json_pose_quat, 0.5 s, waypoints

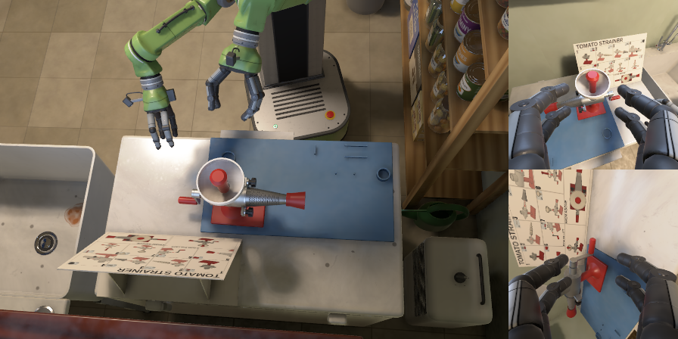R 482 -457 193, 73 -2 -69, -69 2 -73, 66, tips 19 -41 146, 18 41 147, -18 41 146, -18 -41 147. L 547 -249 410, 69 -41 -59, -51 -86 -1, 66, tips 19 41 147, 18 -41 147, -18 -41 146, -18 41 147. Base. Camera 1088 -184 1424, -35 -3 -94, 17 98 -10
{"right": {"position": [0.482, -0.457, 0.193], "rotation": [0.275, -0.641, 0.657, -0.285], "gripper": 0.066, "thumb": [0.019, -0.041, 0.146], "index": [0.018, 0.041, 0.147], "middle": [-0.018, 0.041, 0.146], "ring": [-0.018, -0.041, 0.147]}, "left": {"position": [0.547, -0.249, 0.410], "rotation": [0.115, 0.860, -0.240, 0.435], "gripper": 0.066, "thumb": [0.019, 0.041, 0.147], "index": [0.018, -0.041, 0.147], "middle": [-0.018, -0.041, 0.146], "ring": [-0.018, 0.041, 0.147]}, "base": [0.000, 0.000, 0.000]}

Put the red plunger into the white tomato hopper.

{"done": true}
